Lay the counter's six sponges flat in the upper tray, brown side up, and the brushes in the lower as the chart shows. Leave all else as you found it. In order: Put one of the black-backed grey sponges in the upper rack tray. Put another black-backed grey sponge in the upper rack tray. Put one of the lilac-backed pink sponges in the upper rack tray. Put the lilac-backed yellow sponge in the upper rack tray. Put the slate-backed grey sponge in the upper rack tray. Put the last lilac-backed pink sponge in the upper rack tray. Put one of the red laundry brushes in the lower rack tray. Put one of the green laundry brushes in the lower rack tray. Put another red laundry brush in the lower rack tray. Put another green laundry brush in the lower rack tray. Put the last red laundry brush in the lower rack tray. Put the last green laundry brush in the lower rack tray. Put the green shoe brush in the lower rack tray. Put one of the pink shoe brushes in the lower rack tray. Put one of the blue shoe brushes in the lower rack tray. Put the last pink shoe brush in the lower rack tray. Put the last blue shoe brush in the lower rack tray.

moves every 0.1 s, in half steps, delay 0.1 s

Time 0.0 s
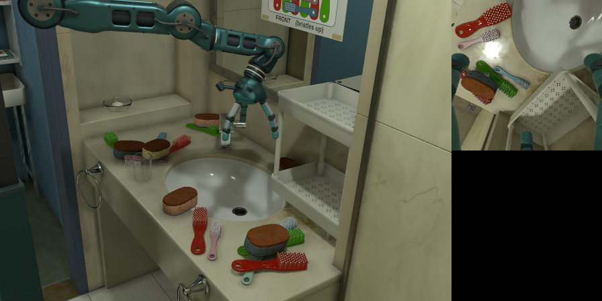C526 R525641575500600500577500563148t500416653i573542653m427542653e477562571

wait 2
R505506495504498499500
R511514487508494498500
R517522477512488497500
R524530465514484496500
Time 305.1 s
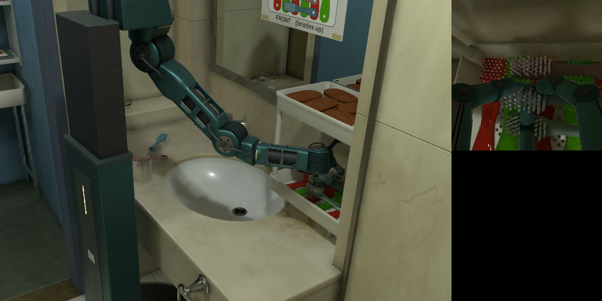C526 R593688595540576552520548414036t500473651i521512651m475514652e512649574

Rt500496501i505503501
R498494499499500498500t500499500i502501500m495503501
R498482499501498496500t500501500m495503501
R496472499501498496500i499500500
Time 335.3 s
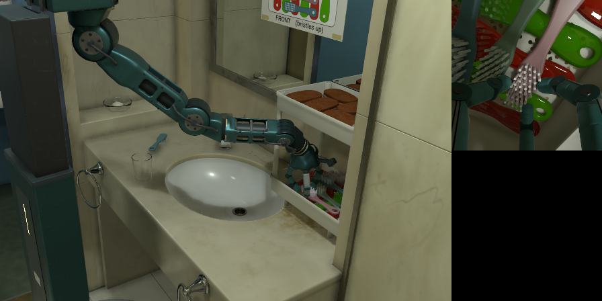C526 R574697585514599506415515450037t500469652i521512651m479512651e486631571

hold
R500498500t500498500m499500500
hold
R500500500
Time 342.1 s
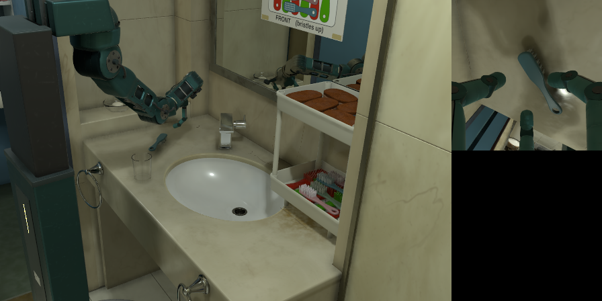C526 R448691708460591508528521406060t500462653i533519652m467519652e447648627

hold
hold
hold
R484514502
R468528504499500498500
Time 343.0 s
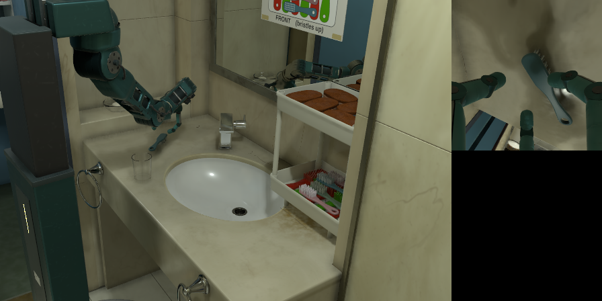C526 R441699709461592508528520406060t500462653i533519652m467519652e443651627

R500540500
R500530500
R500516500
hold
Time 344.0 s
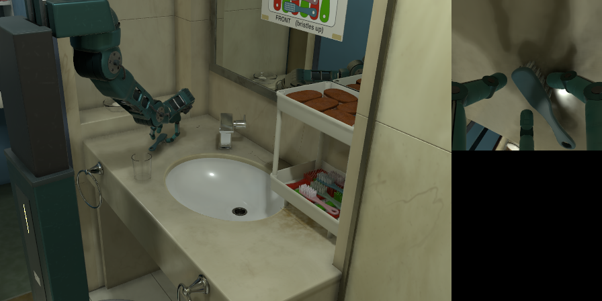C526 R440708709461592508528520406055t500465653i531518652m469518652e443650627

Rt500502500i494497500m509495500
Rt500503498i495497498m503498498
Rt500507496i490494495m507496496
Rt500511495i486492493m511494494
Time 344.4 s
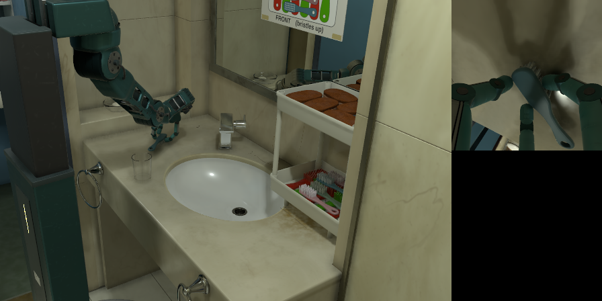C526 R440708709461592508528520406041t500472652i526515653m476514653e443650627

R502498499
R505480497t500509497i486492494m511494495
R511462489
R534456466499498498500
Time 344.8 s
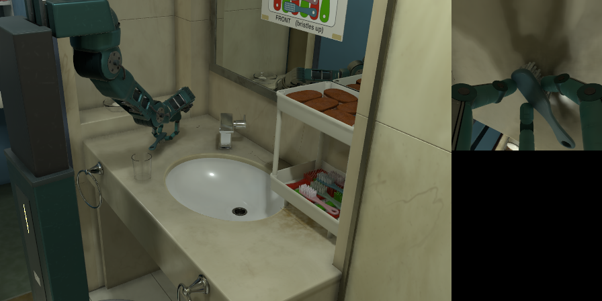C526 R441705709461592508528520406034t500477650i525514652m480512650e443651627

R560464438499496496500i486492495m509495497
R574472422500494494500
R580480414500494492500
R582486412499494490500
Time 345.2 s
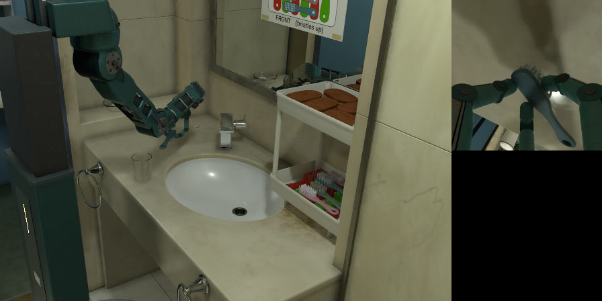C526 R454698695464593508531520407033t500478650i525515652m480511651e446656619

R581490410501494487500
R581490408500496485500
R579490408500496485500
R574492414502496485500
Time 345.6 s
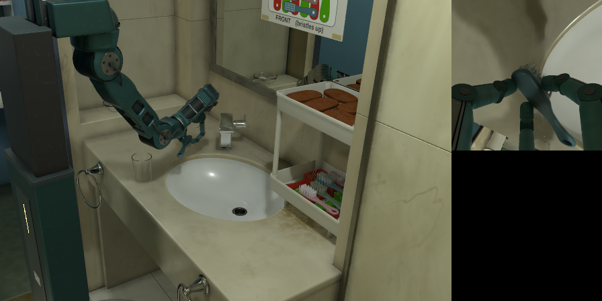C526 R472696675474596508536517408033t500478650i525515652m481511651e451661608

R567496420502496483500
R561498426500498484500
R557500429498500486500
R555504429496500486500
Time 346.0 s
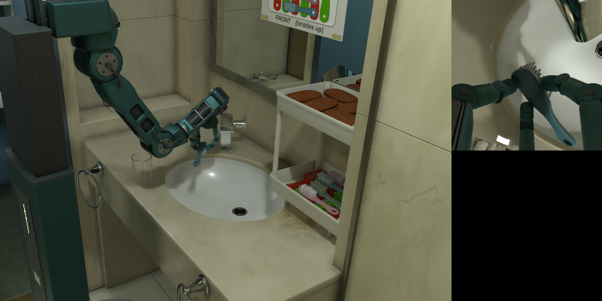C526 R486695658485598509539514409033t500478650i525515652m481511651e454664599

R555508427496500486500
R557510420496502485500
R562512413496502485500
R564514406495504483500
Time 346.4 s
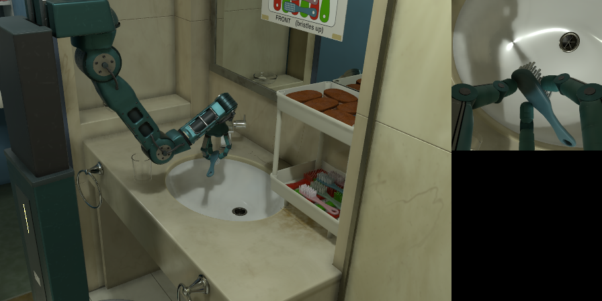C526 R499697641496600507539508408033t500478650i525515652m481511651e455666592

R565516404495504481500
R564516400493504481500i486491494m508497496
R562516400495502481500i486491494m508497496
R562516398494502479500i486491494m508497496
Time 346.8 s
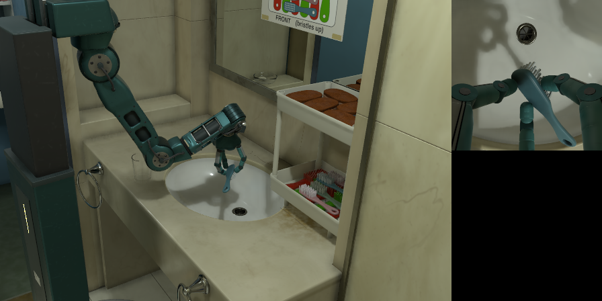C526 R513700620509599504538500407033t500478650i525515652m481511651e456667583

R560516399494500479500i486491494m508497496
R555512404495498481500i486491494m508497496
R548510408495498481500i486491494m509497496
R546508409495496481500i486491494m509497496
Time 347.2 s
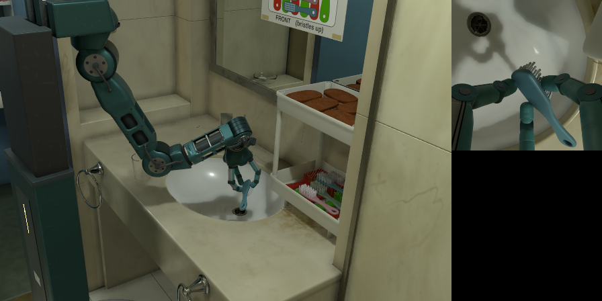C526 R526703598524597501538492408033t500478650i525515652m481511651e457668575

R543508408495494481500i486491494m509497496
R541508412497492480500i486491494m509497496
R538506419497492480500i486491494m509497496
R533506423496492478500i486491494m509497496
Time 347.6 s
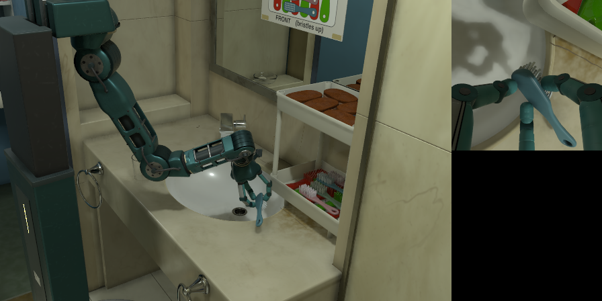C526 R536705578538593501540484410033t500478650i525515652m481511651e458668568

R531506423498492478500i486491494m509497496
R528508426498492478500i486491494m509497496
R528506426498492478500i486491494m509497496
R526508427496492476500i486491494m509497496
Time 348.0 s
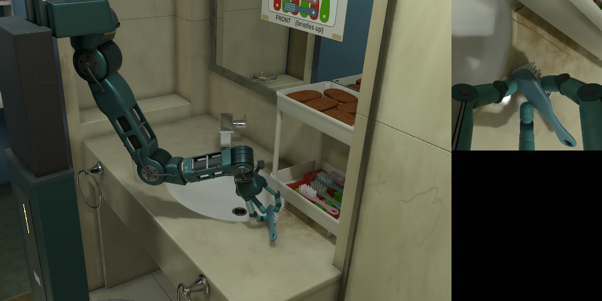C526 R543706562553585502543476413033t500478650i525515652m481511651e457667562

R524512434496492476500i486491494m509497496
R514520453498494484500i486491494m509498496
R507524473499496490500i486491494m509498496
R504516491i486491494m509498496
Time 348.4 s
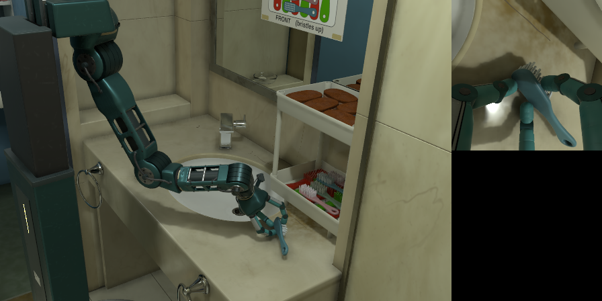C526 R547709550564577504543469415033t500478650i525515652m481511651e457667556

Ri486490494m509498496
R500500500i486490494m509498496
Ri486490494m509498496
Rt500504499i490493496m507498497
Rt500501500i496498499m502499499
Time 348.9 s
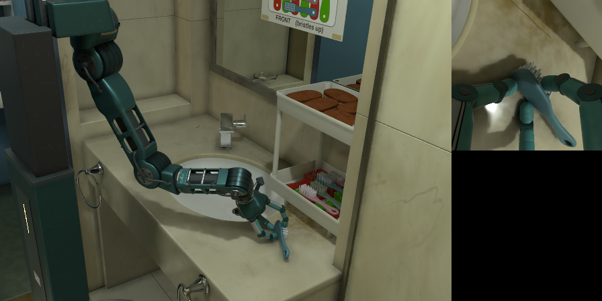C526 R548711549565576504543468416033t500478650i525515652m481511651e457667556

Rt500499500i501500500m499500500
Rt500498500i501501500m499501500
Rt500497500i501501500m498501500
Rt500497500i502501500m497502500
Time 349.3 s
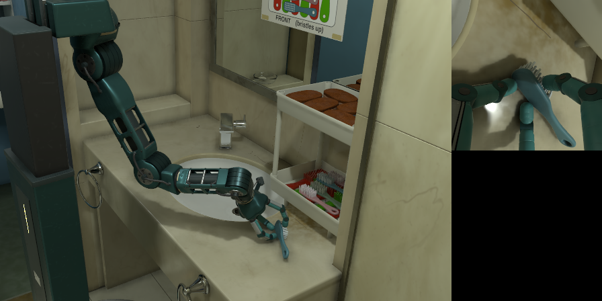C526 R548710549565576504543468416036t500476650i527516652m480512651e457667556

Rt500493501i505503500m493504501
Rt500487501i507504500m491505501
Rt500485502i504502500m491505501
Rt500485502m491505501
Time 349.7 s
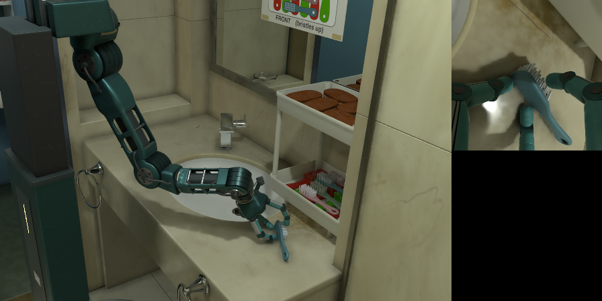C526 R548710549565576504543468416048t500470650i532519652m474515651e457667556

R497504503t500486502m492505501
R488502501t500487503m493504502
R478500502t500489503m494504502
R473496501t500499501i496498499m503498500
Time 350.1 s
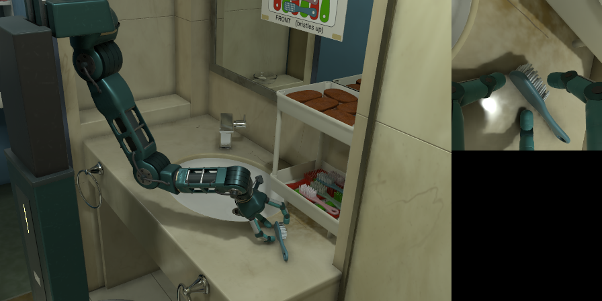C526 R546709549565575504543468416061t500461652i533519652m466519652e456667556

R473490499t500508498i491495497m511494497
R477482498t500514497i486492496m517490495
R481476499501504502500t500512497i488493496
R485474500503516505500t500496502i507504503m493504502
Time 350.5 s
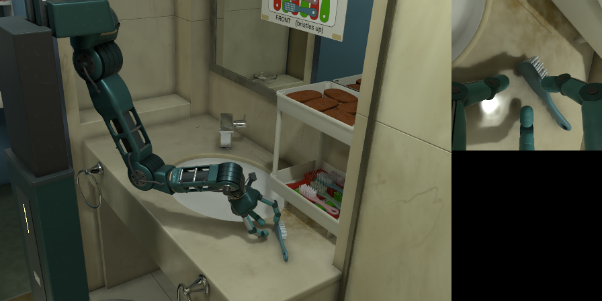C526 R541706548565576504543468416039t500469650i523513649m478513649e452669556

R489476499508530508500
R498480499511544511500
R506486498514552515500
R510490499516554514500i502501500
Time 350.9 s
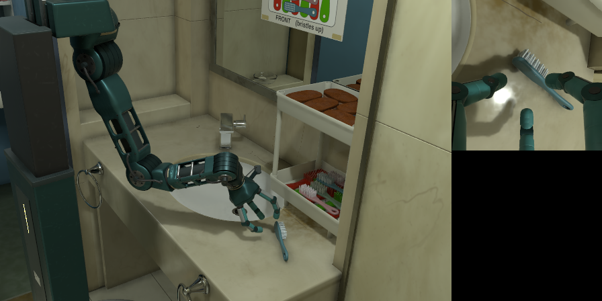C526 R539702548559581493522476405056t500463653i531518653m469518652e450670558

R512490499518554514500
R513492501518552512500
R511494501517550510500
R508496500517548510500
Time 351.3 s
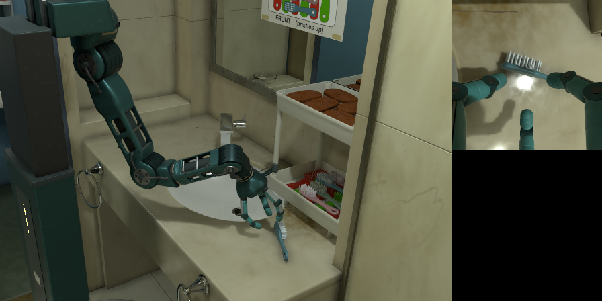C526 R542700547545588483484490402057t500463653i532519653m468518652e453669559

R510494499517546508500
R512494499517546508500
R511494501519548507500
R511494501521550507500
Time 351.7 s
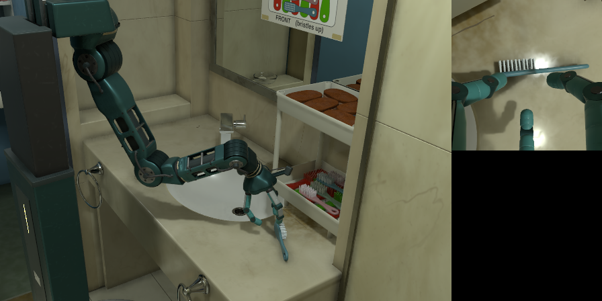C526 R544699547533593481451500413058t500463653i532519653m468518652e456668560

R510494499521552507500
R512494499521554507500
R513494501522556504500
R513494501524556504500
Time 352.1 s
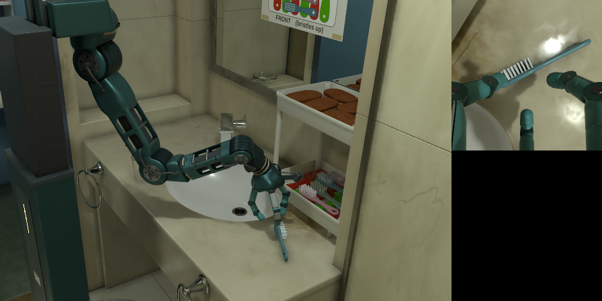C526 R546698547521597486421508440058t500463653i532519653m468518652e459666560

R512496499524556504500
R512496499521552503500
R510496499519546501500
R506498500517536502500
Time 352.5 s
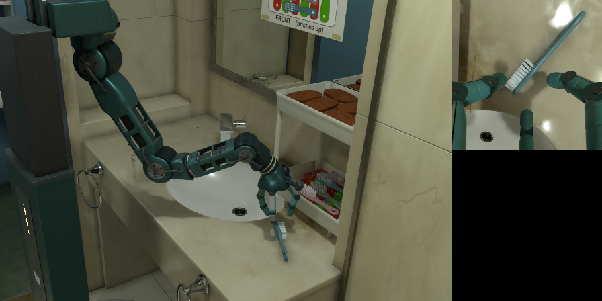C526 R548697547515599496403513478058t500463653i532519653m468518652e462665560

R504498501511524501500
R502498499504512501500
hold
R500500500
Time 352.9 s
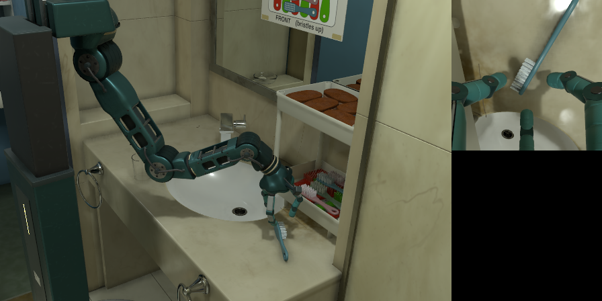C526 R549696547513599501401513494058t500463653i532519653m468518652e463664560

hold
R500502500t500498500i502501500m498501500
R503510497499496511500t500497500m497502500
R505522495499494519500i502501500
R505538497499494519500
R499552498500496515500
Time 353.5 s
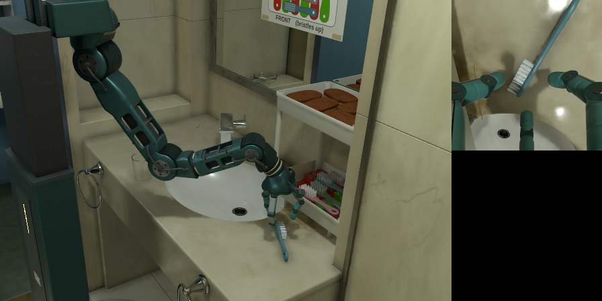C526 R550699547506600500401506491062t500460653i534520653m466520652e467662559

R494546500
R491532498
R489516499
R489504499
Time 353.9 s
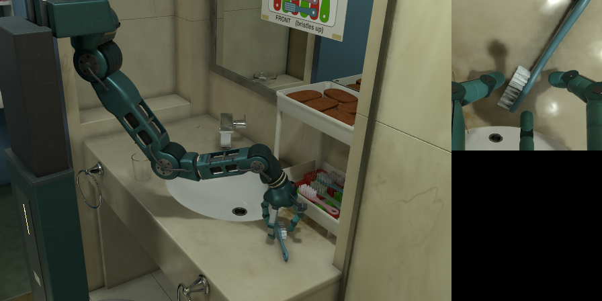C526 R549708546499600500401500490063t500460653i534520653m465520652e468661559

R491498498
R491496498
R491492498
R491490498
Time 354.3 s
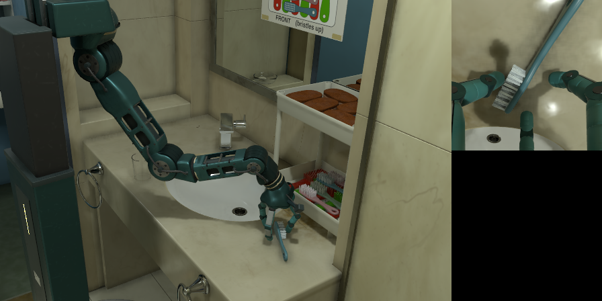C526 R547709546500600500401500490063t500460653i534520653m465520652e466662559

R490490501
R490492501
R489494499
R489494497
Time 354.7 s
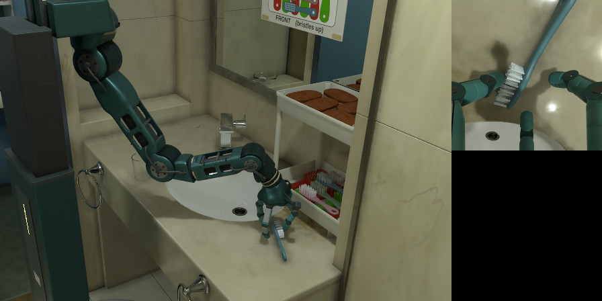C526 R544707546500600500401500490063t500460653i534520653m465520652e464663559

R489496499
R487496499
R485498500
R485498498
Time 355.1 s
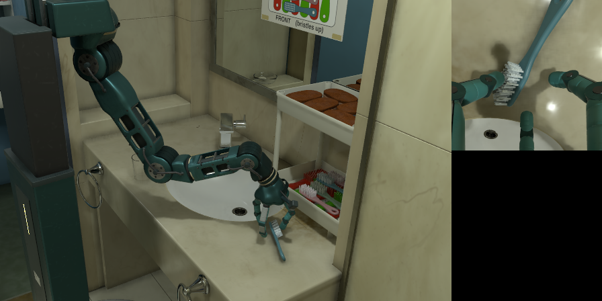C526 R542705546500600500401500490063t500460653i534520653m465520652e462664559

R489492499
R496480499498500501500
R509460495492500494500
R521446492488500485500
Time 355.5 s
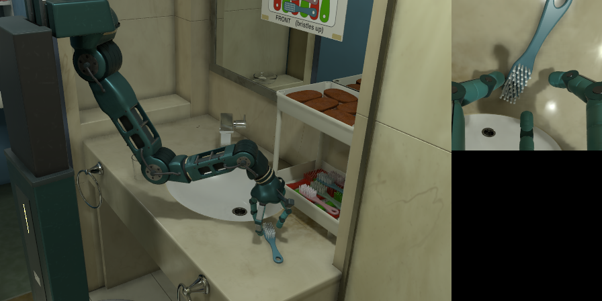C526 R540703545500600500401500490063t500460653i534520653m465520652e461665559

R524450489487500483500
R520462490488500485500
R513478494491500490500
hold
